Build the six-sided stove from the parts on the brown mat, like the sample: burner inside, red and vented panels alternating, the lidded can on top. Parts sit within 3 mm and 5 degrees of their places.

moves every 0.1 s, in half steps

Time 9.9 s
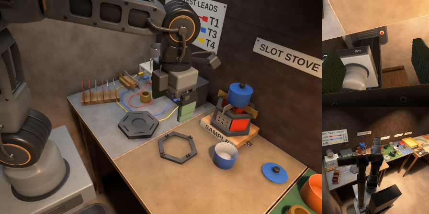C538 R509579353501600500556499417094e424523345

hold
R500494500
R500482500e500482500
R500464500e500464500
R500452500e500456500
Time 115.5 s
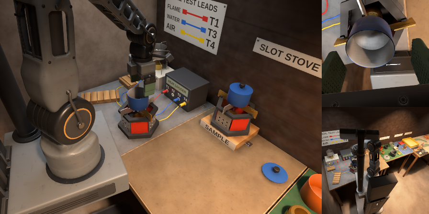C538 R488604414500600501553501415092e449506357

R590468455500500500460
R604492448
R605506446498500499460
R605516446498498499500
R607522445
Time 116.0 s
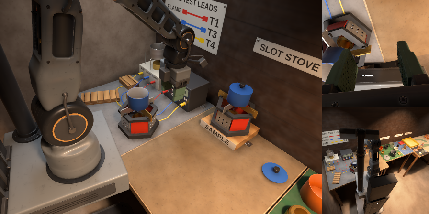C538 R516603400499600501553501415053e457507358

R607526445
R607528447
R605532446
R605536446
R605538446
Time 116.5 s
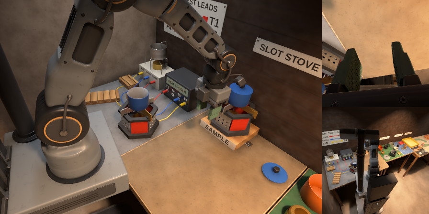C538 R547612384499600500553501415044e481516360

R604538448501498498500
R604542448
R601544449
R601546449
R602548447
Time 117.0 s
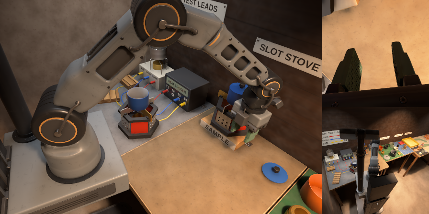C538 R572621371499600501554501416044e498528358

R600552448
R599556450
R593558454499498497500
R580558460
R555550473
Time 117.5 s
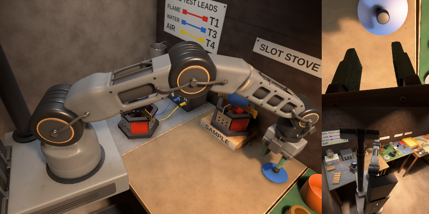C538 R596635358500600500555500416044e516554353

R530538486
R513520495
R503508499500500500500
hold
hold
R512510507500500500489
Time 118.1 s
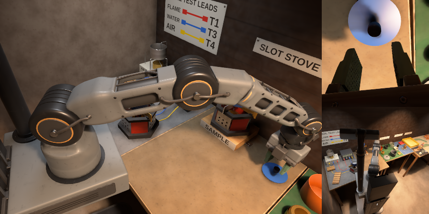C538 R598639357500600500555500416044e519561353

R525520513
R523534512
R516538509
R507534505
R504526502
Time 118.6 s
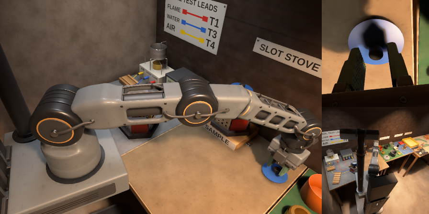C538 R603647360500600500555500416033e521576354

R500514500
hold
R500500500
R500500500500500500475
hold
hold
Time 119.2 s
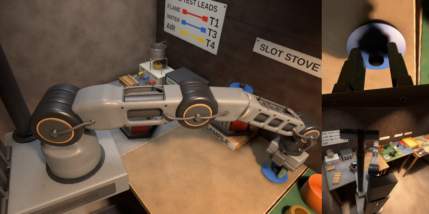C538 R603649360500600500555500416033e521577354

hold
hold
hold
hold
hold
R487482505
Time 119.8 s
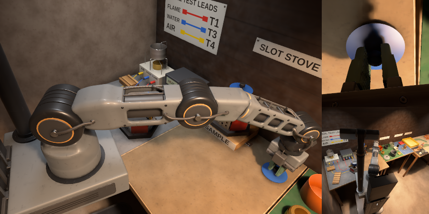C538 R603649360500600500555500416018e521577354

R470464514
R446446525
R425444534
R409442542
R399444545
